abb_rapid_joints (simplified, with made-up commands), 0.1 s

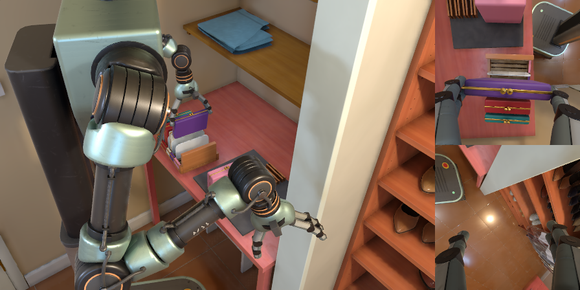R joints -23 18 142 12 -93 17, 362 -264 398, 41 0 -91, 91 -5 40, 126, tips 0 -75 146, 12 74 147, -12 74 147. L joints -45 60 99 62 -45 24, 228 468 206, 8 -13 -99, -94 -33 -3, 126, tips 0 75 144, 12 -76 145, -12 -77 144. Torso joints 923. Base. Camera 112 -795 1185, 13 74 -66, 99 -17 0
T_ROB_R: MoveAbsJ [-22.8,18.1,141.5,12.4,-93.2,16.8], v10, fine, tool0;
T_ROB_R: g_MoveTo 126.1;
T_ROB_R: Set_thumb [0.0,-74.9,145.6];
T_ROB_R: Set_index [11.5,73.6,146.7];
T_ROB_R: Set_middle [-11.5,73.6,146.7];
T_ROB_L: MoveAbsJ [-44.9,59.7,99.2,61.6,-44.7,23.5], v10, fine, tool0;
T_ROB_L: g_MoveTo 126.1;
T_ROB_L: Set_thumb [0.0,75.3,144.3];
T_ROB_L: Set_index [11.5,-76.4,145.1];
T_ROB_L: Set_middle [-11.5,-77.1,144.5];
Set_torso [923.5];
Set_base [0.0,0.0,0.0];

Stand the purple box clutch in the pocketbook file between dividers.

T_ROB_R: MoveAbsJ [-22.8,18.2,141.5,12.5,-93.2,16.9], v10, fine, tool0;
T_ROB_L: MoveAbsJ [-42.0,55.2,96.3,59.7,-46.6,20.6], v200, fine, tool0;
T_ROB_L: g_MoveTo 120.0;
T_ROB_L: Set_thumb [0.0,48.6,150.8];
T_ROB_L: Set_index [11.5,-51.9,152.0];
T_ROB_L: Set_middle [-11.5,-53.6,151.5];
Set_base [0.1,0.0,0.0];
